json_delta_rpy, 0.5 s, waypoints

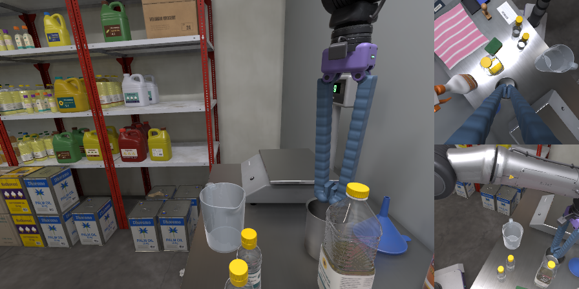R 897 -297 165, 0 -1 -100, 0 100 -1, 0. Camera 440 -452 427, 60 74 -30, 76 -64 -6

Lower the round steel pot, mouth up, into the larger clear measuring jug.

{"arm": {"position": {"x": 1.8, "y": 0.2, "z": -76.9}}}
